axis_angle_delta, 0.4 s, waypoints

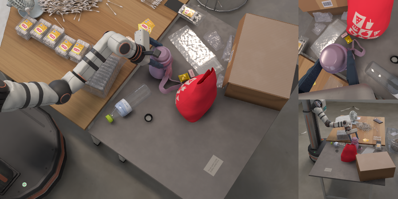R 564 -450 94, 40 -53 -74, -80 -60 0, 76. Camera -74 -860 1602, 31 22 -93, 58 -81 0

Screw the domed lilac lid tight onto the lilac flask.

position: -0.8 2.0 -0.5; rotation: 0.00 0.04 -1.00 31.2; gripper: 6.6
